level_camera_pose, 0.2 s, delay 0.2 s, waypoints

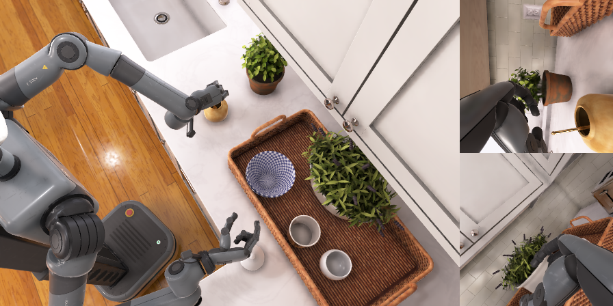R 53 918 186, 38 9 92, 92 -4 -38, 32, tips 17 11 124, 26 74 125, 6 44 75, -13 40 67. L -52 1025 689, 0 61 79, -94 27 -21, 8, tips 18 -29 107, 25 -64 109, 6 -44 75, -13 -41 66. Camera 1172, 1 92 40, 100 -1 0
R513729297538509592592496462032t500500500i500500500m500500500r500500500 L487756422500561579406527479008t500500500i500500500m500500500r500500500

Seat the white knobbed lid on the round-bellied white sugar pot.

R514743289541528587589505456017t500511500i499491499 L487756422500562579406527478009t500501501
